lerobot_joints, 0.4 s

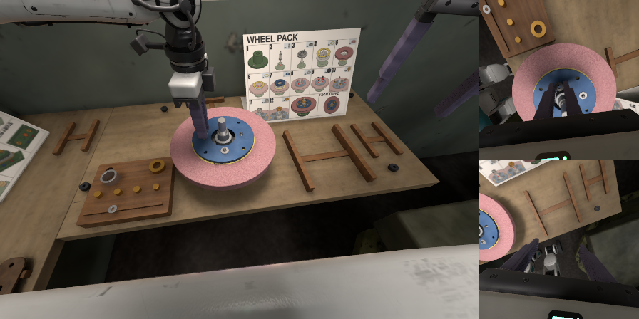R joints 149 61 -122 108 -59 103 69, 370 -320 302, 0 0 -100, -45 -89 0, 96. L joints 114 16 -110 86 -66 81 -35, 482 58 159, 0 1 -100, 99 -13 0, 20. Torso joints 382. Base. Head -5 54. Camera 143 -7 481, 58 -6 -81, -9 -100 0
{"right_j1.pos": 149.1, "right_j2.pos": 60.8, "right_j3.pos": -121.7, "right_j4.pos": 107.7, "right_j5.pos": -58.6, "right_j6.pos": 102.9, "right_j7.pos": 69.1, "right_grip.pos": 75, "left_j1.pos": 113.9, "left_j2.pos": 16.4, "left_j3.pos": -110.1, "left_j4.pos": 85.5, "left_j5.pos": -66.3, "left_j6.pos": 80.5, "left_j7.pos": -34.5, "left_grip.pos": 16, "t1.pos": 381.6, "forward.pos": 0.0, "left.pos": 0.0, "turn_left.pos": 0.0, "pan.pos": -5.4, "tilt.pos": 54.0}

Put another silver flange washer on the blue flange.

{"right_j1.pos": 149.1, "right_j2.pos": 60.8, "right_j3.pos": -121.7, "right_j4.pos": 107.6, "right_j5.pos": -58.6, "right_j6.pos": 102.9, "right_j7.pos": 69.1, "right_grip.pos": 75, "left_j1.pos": 113.5, "left_j2.pos": 16.6, "left_j3.pos": -110.3, "left_j4.pos": 86.1, "left_j5.pos": -66.8, "left_j6.pos": 79.9, "left_j7.pos": -34.2, "left_grip.pos": 0, "t1.pos": 381.6, "forward.pos": 0.0, "left.pos": 0.0, "turn_left.pos": 0.0, "pan.pos": -5.5, "tilt.pos": 54.1}
